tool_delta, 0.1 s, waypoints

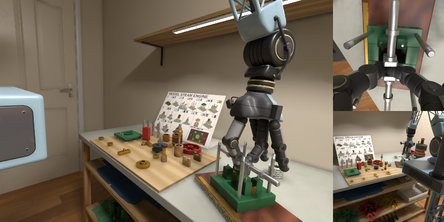R 210 178 400, -11 99 -4, 95 12 28, 0, tips 0 -16 174, 30 105 172, 0 6 175, -30 105 172. Camera 1096, 1 15 99, 100 -5 0

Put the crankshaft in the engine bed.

R500500513499500501500t500509496i500504497m500488494r500504497
